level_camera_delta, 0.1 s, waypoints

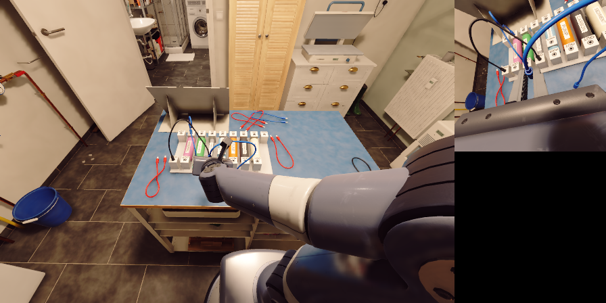R -61 460 387, -18 58 79, 97 22 7, 13. Base. Camera 692, 0 74 68, 100 0 0

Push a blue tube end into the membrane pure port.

R501562516492528483488 B501500500
